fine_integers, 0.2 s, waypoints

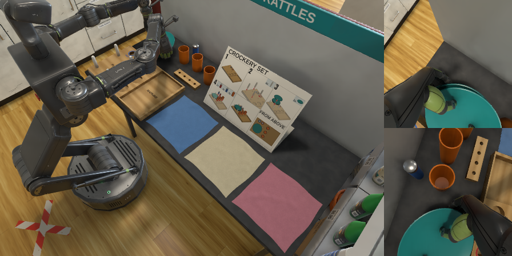R 627 57 859, 30 58 -75, -10 -77 -63, 35, tips 15 24 124, 21 74 125, 4 74 127, -13 80 121, -27 84 109. L 658 173 864, -3 -66 -75, -30 -71 64, 35, tips 15 -22 125, 24 -72 126, 6 -73 126, -10 -40 66, -21 -39 59. Base. Camera -18 -945 1753, 37 44 -82, 77 -64 0
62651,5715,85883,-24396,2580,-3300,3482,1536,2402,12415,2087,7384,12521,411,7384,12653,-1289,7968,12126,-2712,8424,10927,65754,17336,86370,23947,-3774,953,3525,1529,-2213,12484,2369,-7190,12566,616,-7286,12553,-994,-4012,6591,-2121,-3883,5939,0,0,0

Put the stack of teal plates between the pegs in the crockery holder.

62639,5791,85834,-24414,2597,-3283,3363,1536,2200,12410,2087,7184,12521,411,7084,12452,-1289,7519,12126,-2812,7425,10927,65750,17267,86331,23942,-3771,949,2011,1531,-2254,12480,2368,-7223,12511,616,-6547,12362,-1000,-4011,6605,-2067,-3895,5888,-1,-15,-1
